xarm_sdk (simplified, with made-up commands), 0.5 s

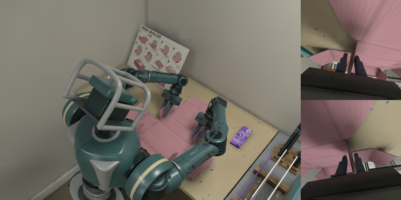R 477 -111 42, -65 3 -76, 0 -100 -4, 22. L 476 130 41, -65 -3 -76, 1 -100 3, 22. Base. Camera -222 -492 1089, 48 51 -71, 73 -68 1
right.set_servo_cartesian([476.5, -111.0, 42.2, -176.7, 40.3, 2.3])
right.set_gripper_position(172)
left.set_servo_cartesian([475.8, 130.3, 40.9, 177.5, 40.8, -0.9])
left.set_gripper_position(172)
base.move(0.0, 0.0, 0.0)

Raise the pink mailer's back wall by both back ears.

right.set_servo_cartesian([477.2, -111.6, 42.4, -176.8, 40.2, 2.2])
right.set_gripper_position(2)
left.set_servo_cartesian([476.0, 130.3, 41.0, 177.5, 40.8, -0.9])
left.set_gripper_position(2)
base.move(-0.1, 0.0, 0.0)
